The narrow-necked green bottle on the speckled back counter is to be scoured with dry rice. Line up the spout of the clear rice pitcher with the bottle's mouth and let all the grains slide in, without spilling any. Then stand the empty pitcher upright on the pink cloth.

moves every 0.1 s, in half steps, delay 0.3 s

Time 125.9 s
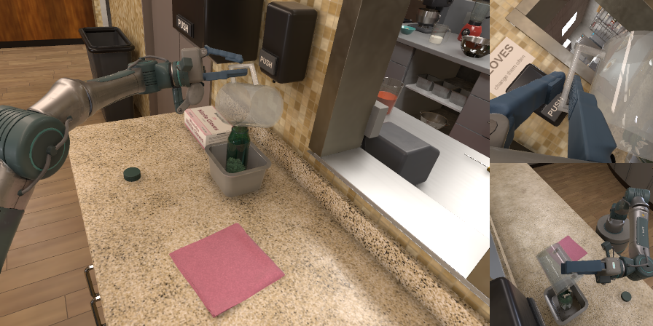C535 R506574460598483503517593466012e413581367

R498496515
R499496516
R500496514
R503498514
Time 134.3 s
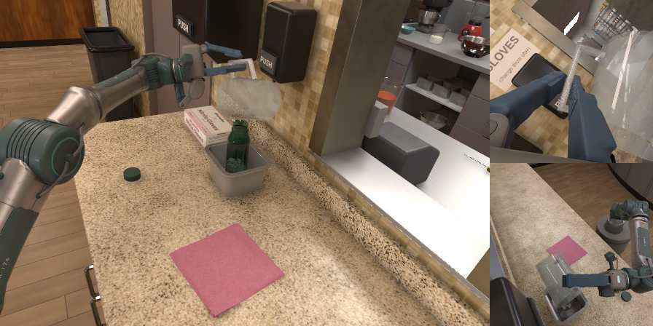C535 R506574468598481503519592466012e415590375

R504490486503500502500
R510484473507500507500
R520476453518500513500
R528474437526500519500
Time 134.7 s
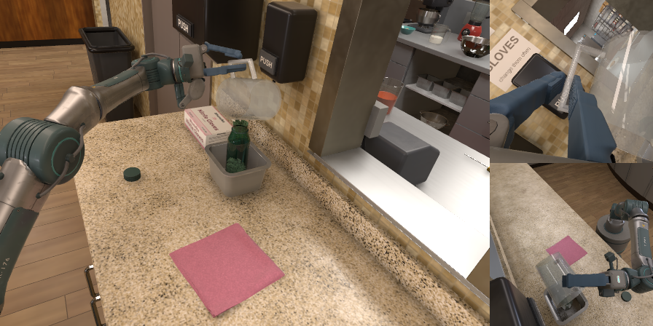C535 R506574468598482503518592467012e415590375

R534480424529500521500
R536484414531500522500
R535492408534502521500
R532496402534504521500
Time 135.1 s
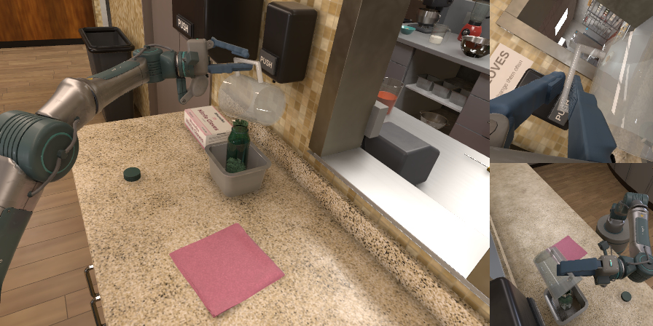C535 R512570457600493501507598482012e415581367

R528504399531506522500
R524508395531508522500
R518516393534512521500
R515520391534512521500
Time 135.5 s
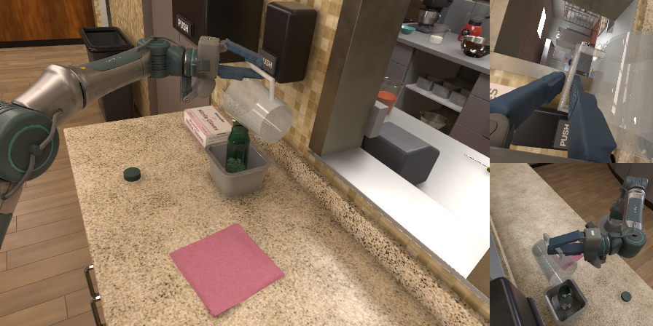C535 R518570438600507499493600506012e415570352

R512526392532514520500
R509530389533514519500
R501534394531516518500
R496538394531516518500
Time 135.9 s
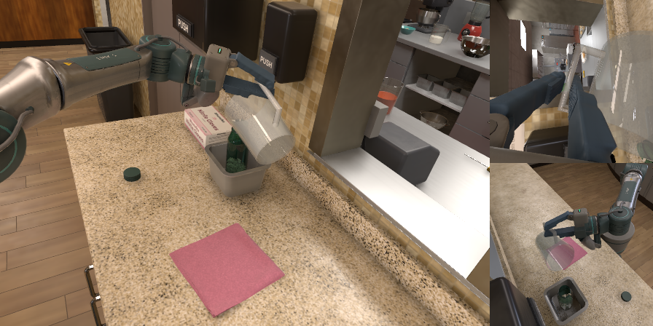C535 R522575416597522495480593530012e412561336

R492542398533518516500
R489546398534518514500
R485548405534520514500
R481552407534520514500
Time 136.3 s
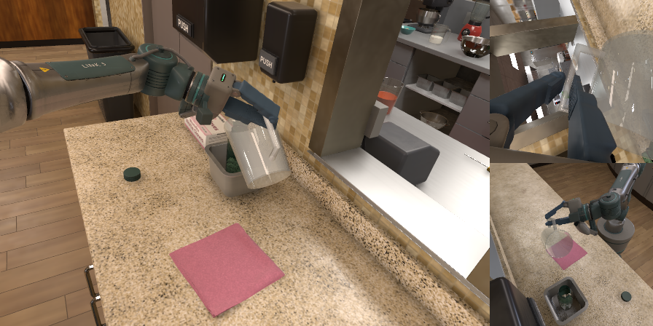C535 R521584395594534492475581553012e408556322

R479556413533520511500
R476558418534520510500
R473560426534520510500
R469564433535520508500
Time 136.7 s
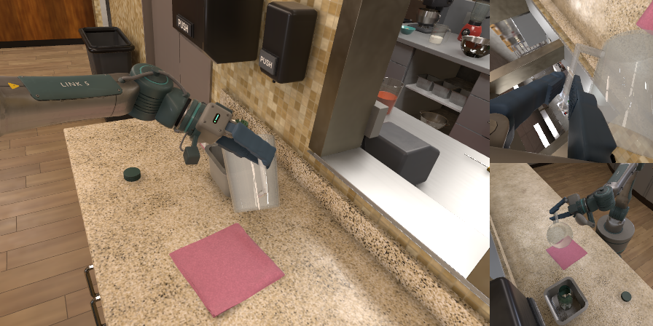C535 R518595377589544490477564574012e401553311

R469568440533520507500
R469570447535520505500
R471576456535518505500
R472578466536516504500
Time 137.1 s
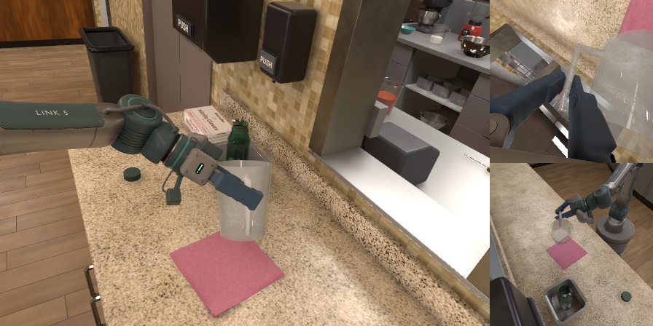C535 R512608363586551489486543589012e395552302

R477580476536514504500
R481578485534512503500
R485574493528508501500
R489568495521504501500
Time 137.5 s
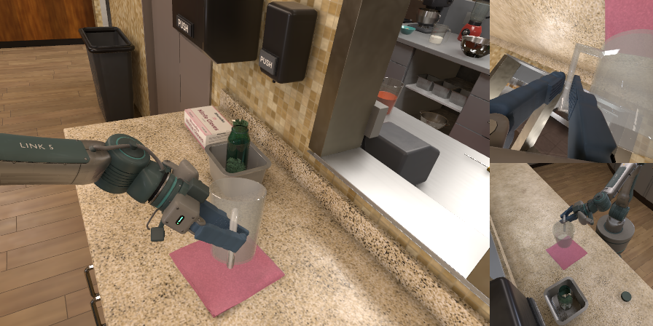C535 R507625356583555493496519598012e392552299

R493558496512502500500
R498546496
R498530499
R498516499
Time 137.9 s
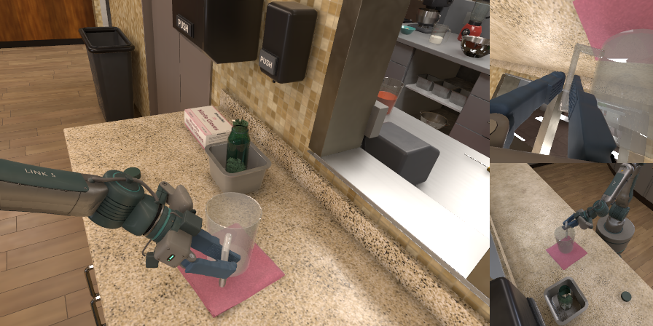C535 R505639355583556498500504600012e394552301

R497506498
hold
R498496499503500499500
hold
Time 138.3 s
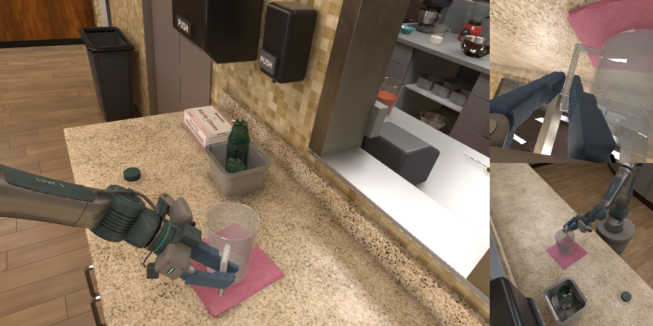C535 R505644355583556498500504600012e396552303

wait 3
R497498501
hold
hold
R498496499502500501500
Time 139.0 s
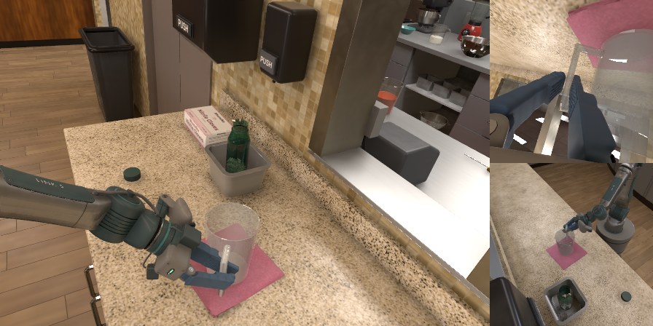C535 R505644355583555498500503600012e396552303

hold
hold
R498498499500500500540
R498498499500500500540
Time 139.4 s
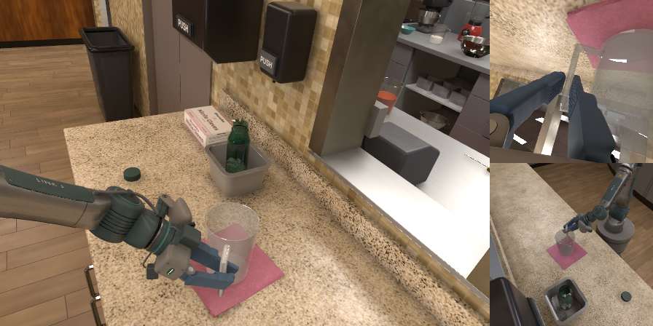C535 R505644355583556498500503600012e396552303

R498496499501500498540
R498496499501500498537
hold
hold
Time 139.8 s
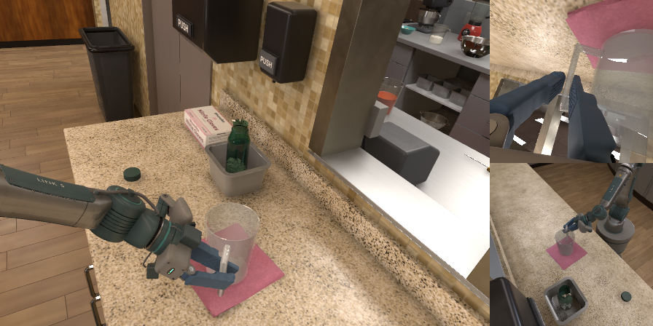C535 R505644355583556498500503600026e396552303

R494498501
R485496505
R470486507
R452472505
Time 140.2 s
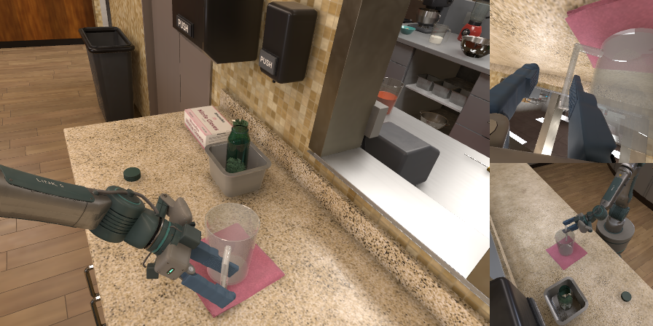C535 R505644355583555498500503600053e396552303

R434456503
R423442501
R422432500
R429424500501500503500
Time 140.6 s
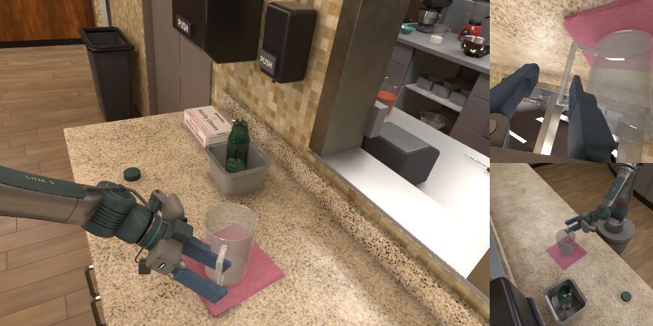C535 R498641357583555498500503600053e391552298

R441418500
R455412500
R469422500
R484442499
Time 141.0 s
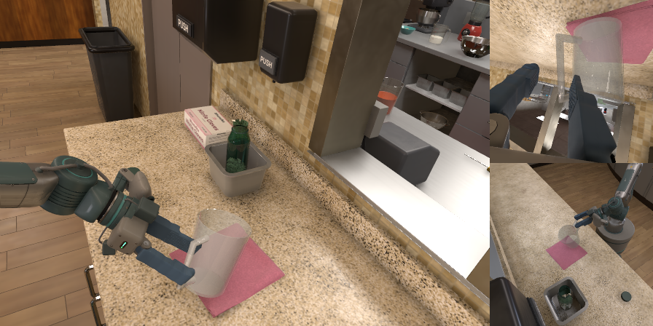C535 R483627357583556498500503600053e383554284

R494466498
R498484499
hold
hold
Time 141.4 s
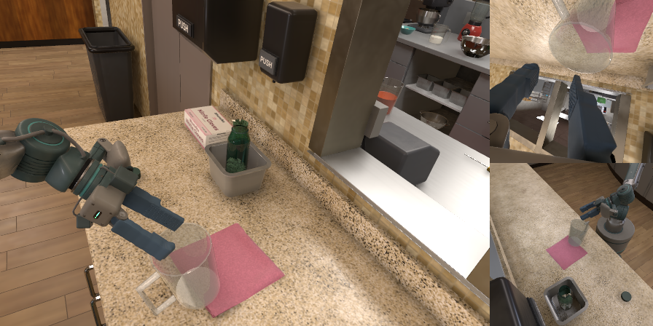C535 R478614358583556498500503600053e381555278

hold
hold
hold
R491494504500500500478
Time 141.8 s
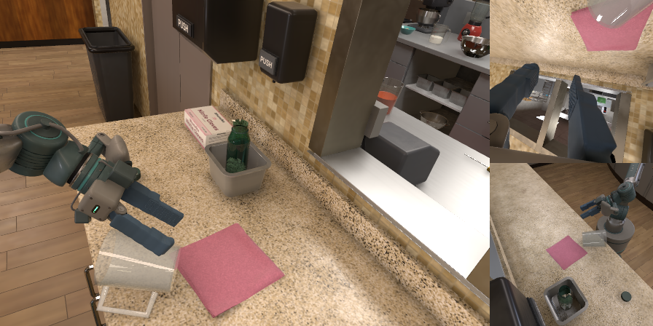C535 R478613358583556498500503600053e381555278

R477492509
R459494524
R443500537
R428508549
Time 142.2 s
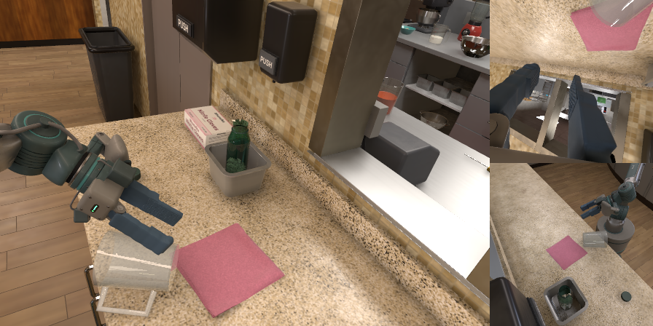C535 R476612359583556498500503600035e382555277

R419514553503502499500
R412520553504504498500
R411526550504504498500
R412534546505504496500
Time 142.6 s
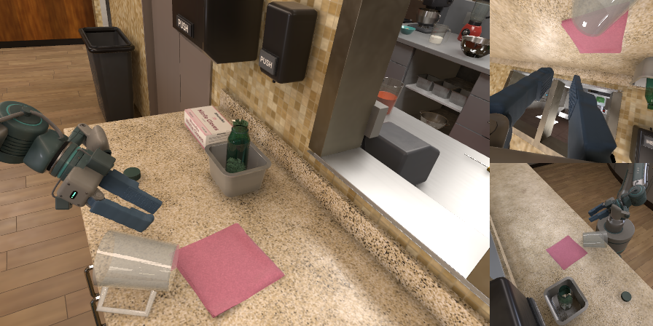C535 R463613368583555498501502600031e388554280

R414542542508506495500
R419552538508508495500
R423560536509508494500
R430568529510508495500
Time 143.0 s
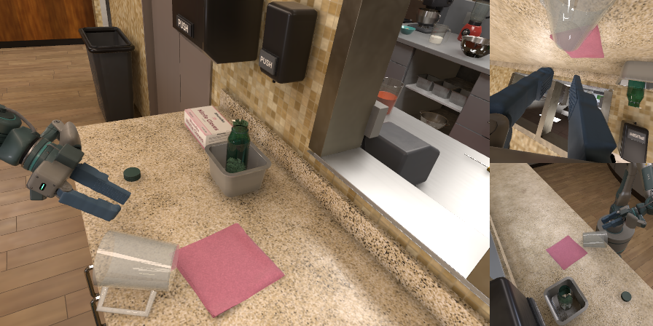C535 R445620378585552497504498600031e392552291

R436576523511508493500
R452584517511510493500
R465588514511510493500
R487578506509508494500
